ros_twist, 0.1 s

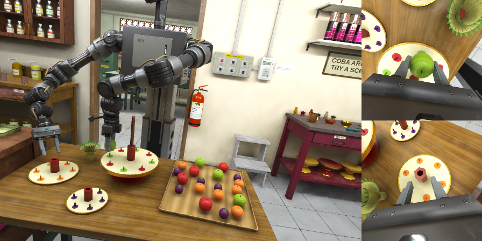R 501 -298 90, 32 56 -77, 86 -50 0, 46. L 401 -58 137, 0 0 -100, -97 -24 0, 53. Base. Camera 1208 440 578, -94 -20 -29, -25 96 13

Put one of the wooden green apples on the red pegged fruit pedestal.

right_twist: {linear: {x: 0.000, y: 0.000, z: 0.000}, angular: {x: 0.00, y: 0.00, z: 0.00}}
right_gripper: {position: 0.046}
left_twist: {linear: {x: 0.000, y: -0.003, z: -0.094}, angular: {x: 0.00, y: 0.00, z: 0.00}}
left_gripper: {position: 0.043}
cmd_vel: {linear: {x: 0.000, y: 0.000}, angular: {z: 0.00}}
